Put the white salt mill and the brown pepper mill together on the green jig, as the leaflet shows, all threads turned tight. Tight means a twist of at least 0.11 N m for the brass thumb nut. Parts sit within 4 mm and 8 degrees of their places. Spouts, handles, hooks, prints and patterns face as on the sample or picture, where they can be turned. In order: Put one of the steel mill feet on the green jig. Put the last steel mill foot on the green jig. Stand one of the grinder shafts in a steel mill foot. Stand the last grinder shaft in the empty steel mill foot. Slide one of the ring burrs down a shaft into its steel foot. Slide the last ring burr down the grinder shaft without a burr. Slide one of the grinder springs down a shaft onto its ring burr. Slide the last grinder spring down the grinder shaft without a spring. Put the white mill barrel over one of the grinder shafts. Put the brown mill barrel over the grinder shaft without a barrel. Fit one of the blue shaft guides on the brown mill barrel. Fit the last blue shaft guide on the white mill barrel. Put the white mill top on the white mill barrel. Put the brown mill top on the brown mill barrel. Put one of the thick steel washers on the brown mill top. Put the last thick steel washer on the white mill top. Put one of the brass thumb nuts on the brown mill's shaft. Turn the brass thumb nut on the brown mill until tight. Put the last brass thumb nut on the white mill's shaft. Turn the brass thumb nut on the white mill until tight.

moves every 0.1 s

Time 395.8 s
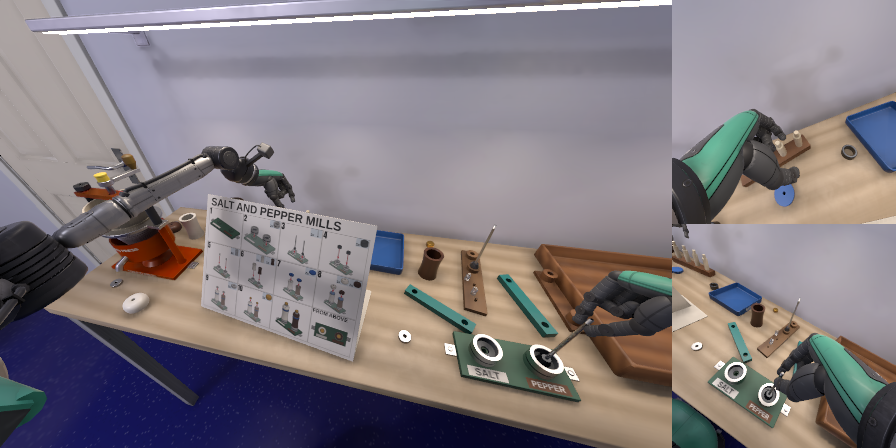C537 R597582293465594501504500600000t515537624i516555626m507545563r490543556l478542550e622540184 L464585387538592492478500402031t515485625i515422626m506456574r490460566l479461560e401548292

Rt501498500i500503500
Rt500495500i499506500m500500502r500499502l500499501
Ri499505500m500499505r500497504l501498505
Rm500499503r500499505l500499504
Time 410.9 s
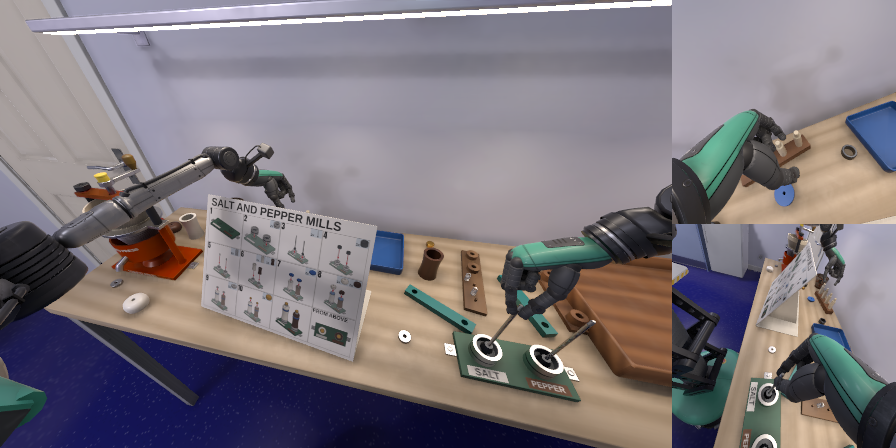C537 R571580298483594470413500549000t516537624i517553625m506545562r490543555l478542550e626534223 L465585387538592492478500402031t515485625i515422625m506456574r490460566l479461560e401548292

R499500500500485500500
R499500500500485500500
R499500500500485500500t500511496
R499500500500486500500
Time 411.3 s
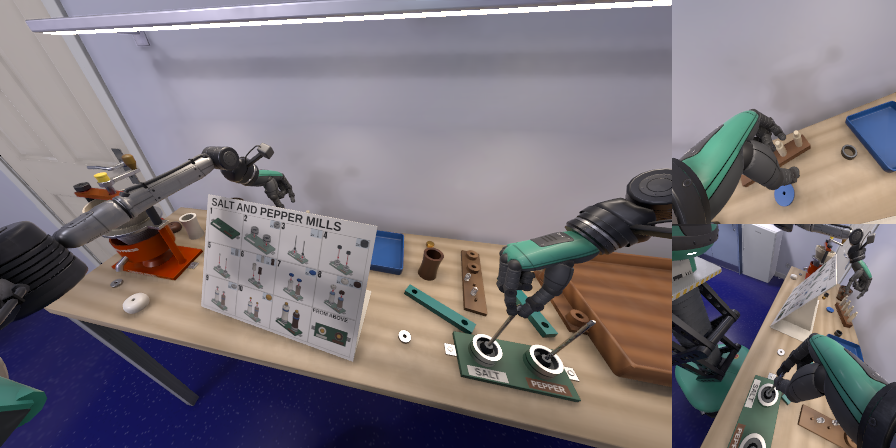C537 R571580298490594468404500528000t515538624i517553625m506545562r490543555l478542550e625534230 L465585387538592492478500402031t515485625i515422626m506456574r490460566l479461560e401548292

R500500501500490500500
R500500500500495500500
hold
hold
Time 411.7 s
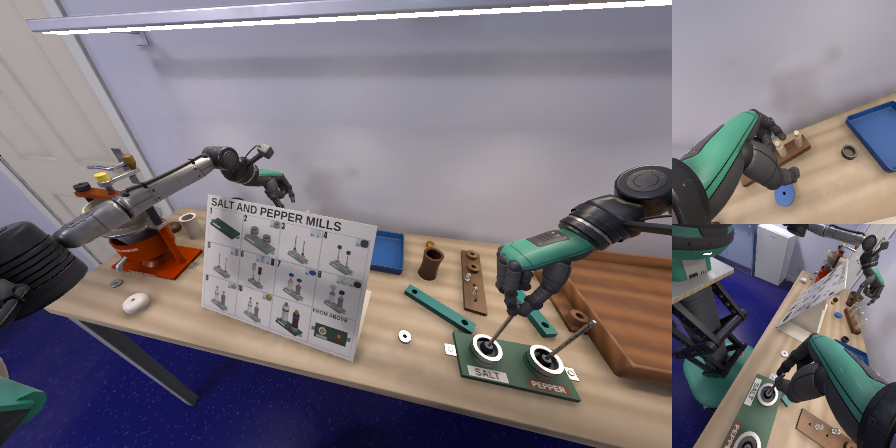C537 R571580298492594467402499521000t514538624i517553625m506545562r490543555l478542550e624534233 L465585387538592492478500402031t515485625i515422625m506456574r490460566l479461560e401548292

hold
R500500500500496500500
R499500501499491500500
R499500501499487500500
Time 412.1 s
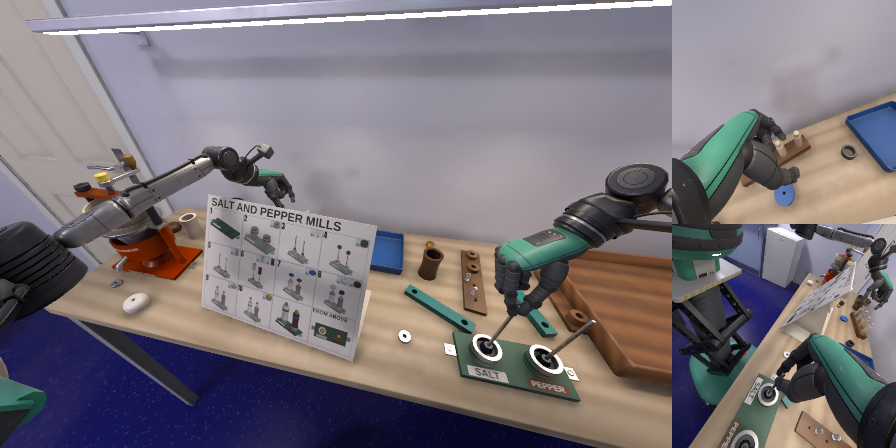C537 R571580298495594466401500513000t514538624i517553625m506545562r490543555l478542550e623534235 L464585387538592492478500402031t515485625i515422626m506456574r490460566l479461560e401548292

R499500500500485500500
R499499500500485500500
R499499500500485500500t503510497
R498499500500485500500
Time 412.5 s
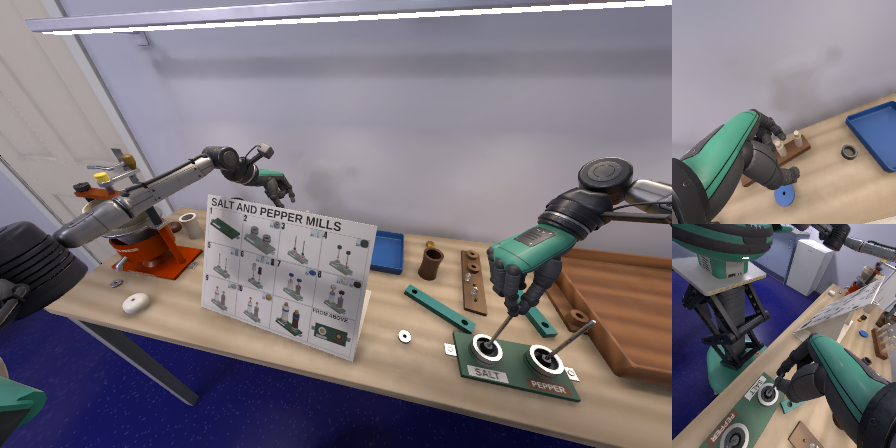C537 R571580298503594466400499491000t515538624i517553625m506545562r490543555l478542550e621535241 L464585387538592492478500402031t515485625i515422625m506456574r490460566l479461560e401548292

R498500500500486500500
R499500500500490500500
R500499500500495500500
R500499499
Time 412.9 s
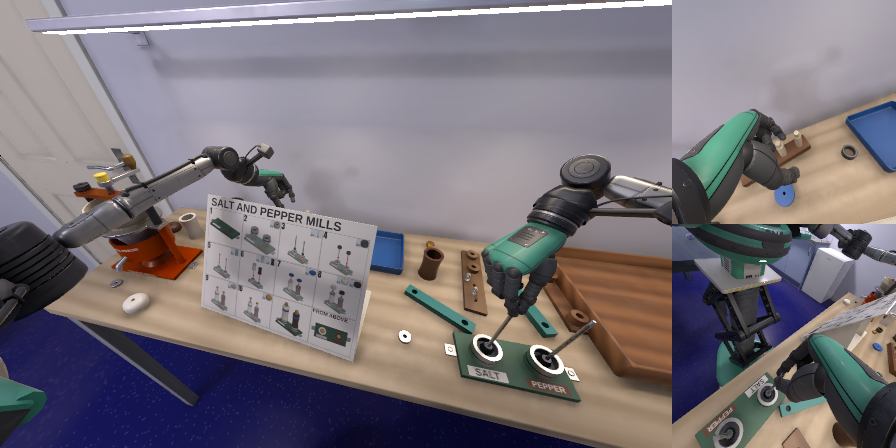C537 R571580298507594467402499478000t516537624i517553625m506545562r490543555l478542550e619535245 L465585387538592492478500402031t515485625i515422625m506456574r490460566l479461560e401548292

hold
hold
R500500500
R500502500
R500503500
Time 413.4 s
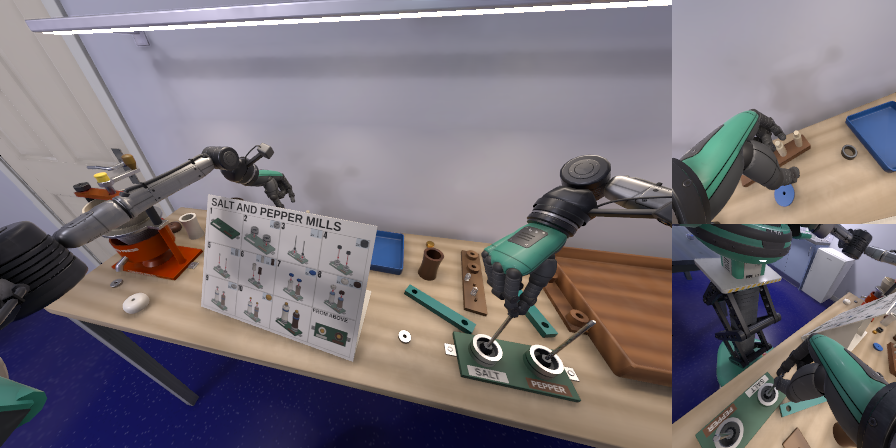C537 R571581298507594467402499479000t516537624i517553625m506545562r490543555l478542550e619535245 L465585387538592492478500402031t515485625i515422626m506456574r490460566l479461560e401548292

R500503500
hold
hold
R499500500i501491497 L498499500500499500500
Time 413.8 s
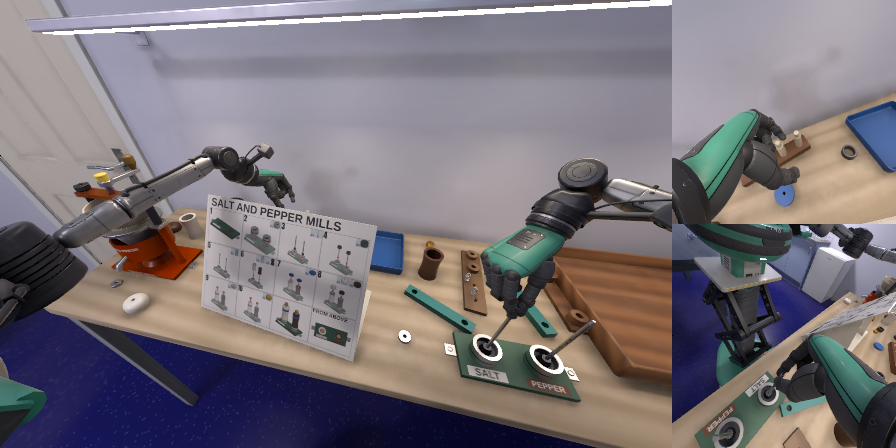C537 R571582298507594467402499479000t516537624i517553625m506545562r490543555l478542550e619535245 L464585387538592492478500402031t515485625i515422625m506456574r490460566l479461560e401548292

Rt500505499i500496499 L487494499500495500500
Rt500499500i501500500 L474488498500490500500
R500500499i500501500 L463483498500485500500
Rt500498500 L457481498500481500500
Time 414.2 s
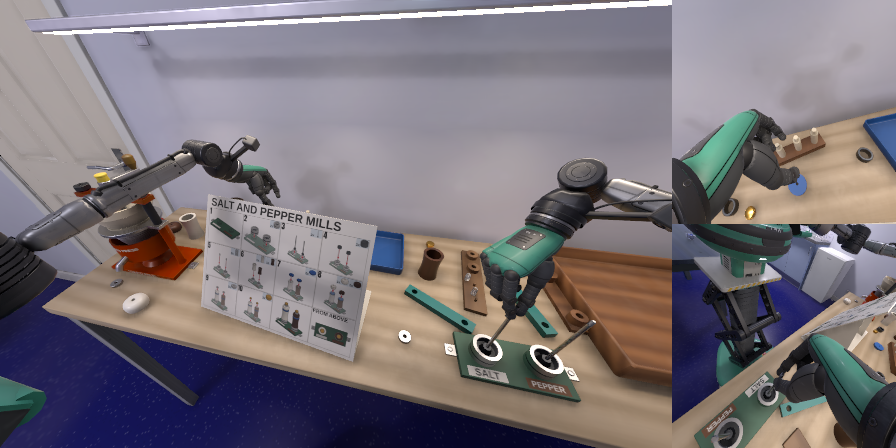C537 R571582298507594467402499479000t516536624i517554626m506545562r490543555l478542550e619535246 L453580387539592498495500400031t515485625i515422625m506456574r490460566l479461560e396546288

Rt500498500i499502500 L454481498500480500500
R500499500500501500500t500497500i500503500 L453485498500481500500
R501494500500505500500t500496500i499507500m500500502r500499502l500499501 L454494498500481500500
R501487500500510500500t500497500m500499507r500498506l500498505 L455505498500481500500
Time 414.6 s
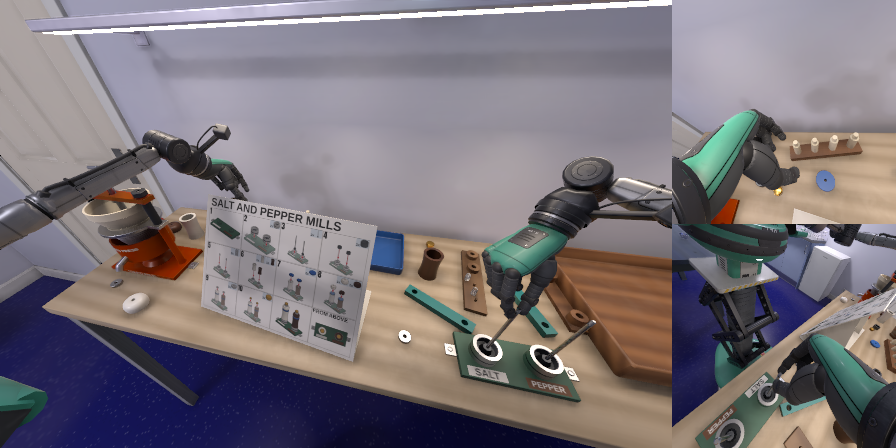C537 R571580298505594466401499483005t515532624i516559626m506545564r490543557l478541551e619535245 L432576387538592510524500403031t515485625i515422625m506456574r490460566l479461560e388542279

R501483501500515500500t500499500m500499505r500498504l500499504 L458520498500481500500
R504484503500518500500m500499507r500498507l501499506 L459533498500483501500
R509491510500519500500m500500505r500499505 L463542498499485501500
R515500517500519500500t500498500i500502499m500500505r500499505l501499504e503497493 L467545498500486500500
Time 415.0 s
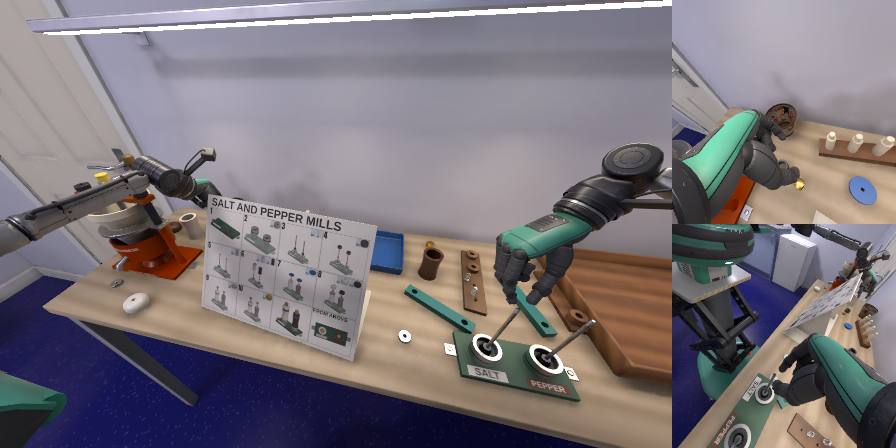C537 R573575301496594466400499510006t516532624i516562626m506543572r490540564l479539558e622534240 L416590386535592518547500412031t515485625i515422625m506456574r490460566l479461560e384543274

R519508522500520500500t499492500i499508499r500500502l500500502 L470548499500487500500e498505495
R520511524500520500500t499487500i499513500m500500502r500500501 L474548499500489500500e501506500
R521512524500519500500t500486500i500515500 L482540499500492500500
R521512524500519500500i500510500 L489531499500495501500
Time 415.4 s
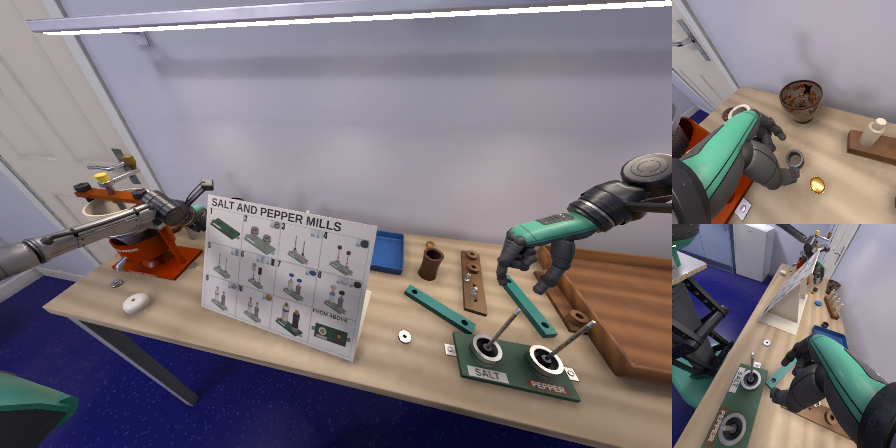C537 R582580312486594468407499538027t515518624i515576625m506543574r490540566l478539559e622534239 L406609386532592523559499420031t515485625i515422625m506456574r490460566l479461560e384546273

R521512523500519500500 L495517500
R520512523500519500500
R520512523500519500500
R521512524500519500500
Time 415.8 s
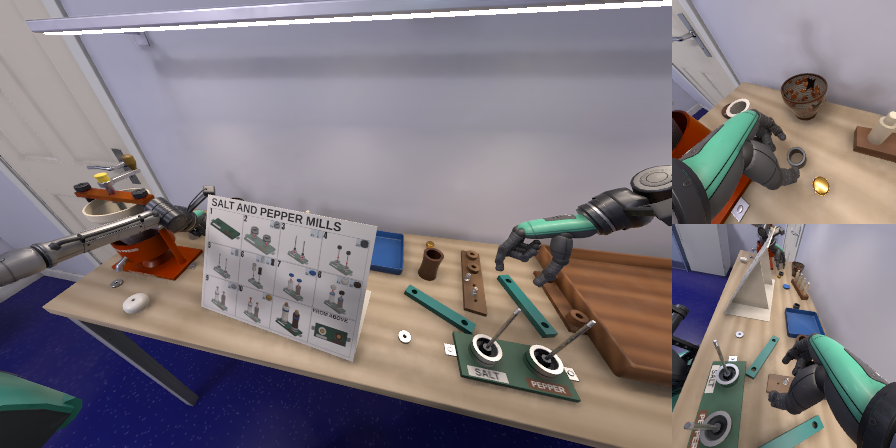C537 R590585322477593472422499562031t515515624i515578625m506543574r490540566l478539559e621536240 L405612386531592524560500420031t515485625i515422625m506456574r490460566l479461560e385547274

R521512524500519500500
R520512523500519500500
R520512523501519500500
R520512523501520500500e499501505
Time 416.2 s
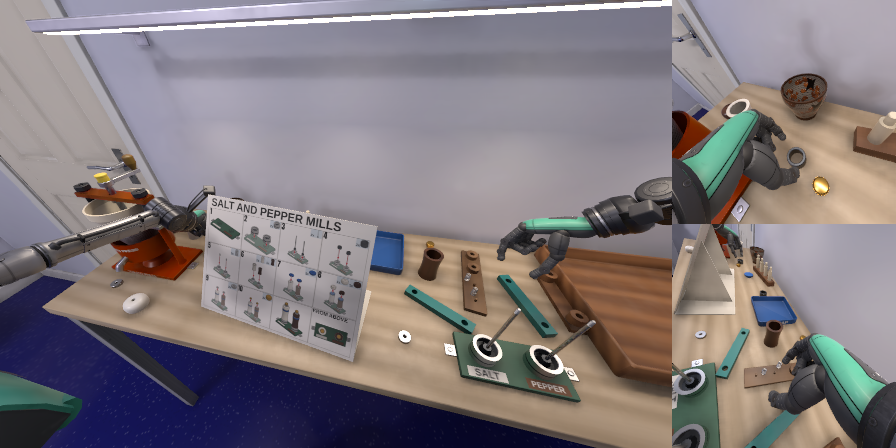C537 R597589331470593478439499580031t515515624i515579625m506543574r490540566l478539559e620539242 L405612386531592523560500420031t515485625i515422625m506456574r490460566l479461560e385547274

R520511523500520500500
R520511523500519500500
R519511524500519500500
R520512523500519500500
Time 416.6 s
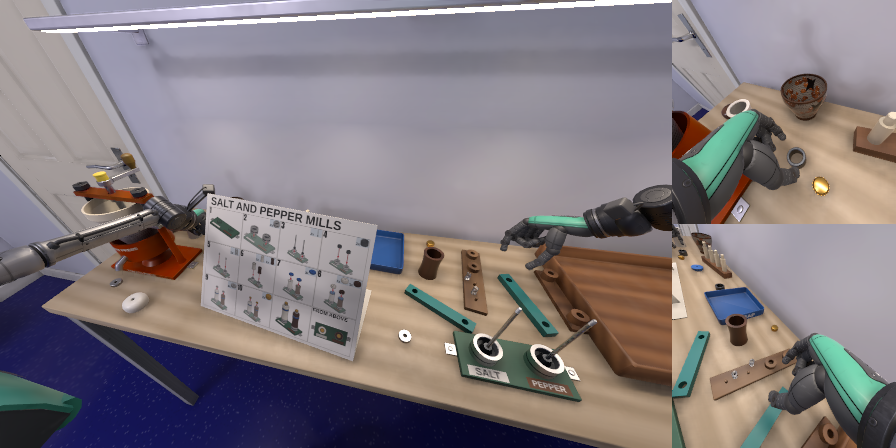C537 R607594343463592488468499595031t515515624i515579625m506543574r490540566l478539559e619539245 L405611386531592524560500420031t515485625i515422626m506456574r490460566l479461560e384547273

R520512523500519500500
R519511522500519499500
R515509518500516499500
R511507513500512500500
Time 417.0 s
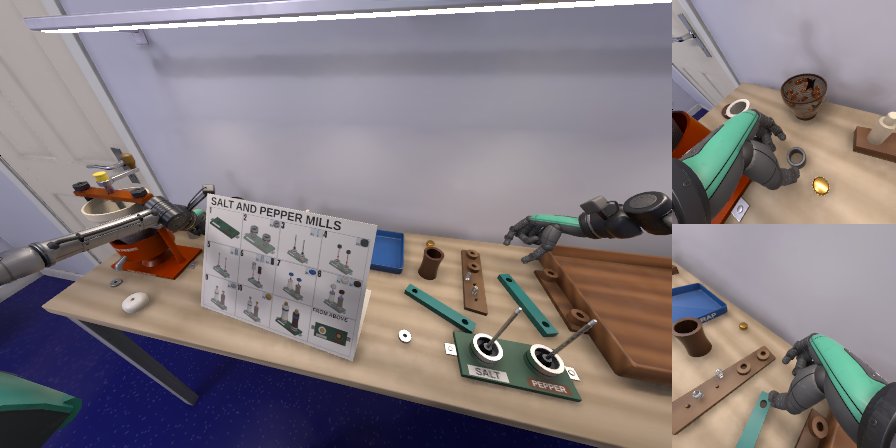C537 R614598351461592496491500600031t515515624i515579625m506543574r490540566l478539559e616541249 L405611386531592523560500420031t515485625i515422626m506456574r490460566l479461560e384547273

R505504507
R502501503
R500499501501500499500
hold
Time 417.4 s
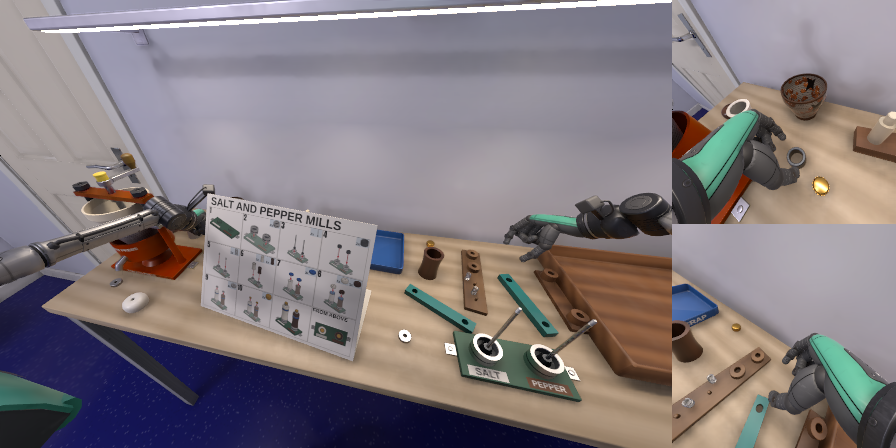C537 R615599353461592499496500600031t515515624i515579625m506543574r490540566l478539559e615542250 L405611386531592523560500420031t515485625i515422626m506456574r490460566l479461560e384547273

hold
L503507501
L507513503500499500500
L507515503
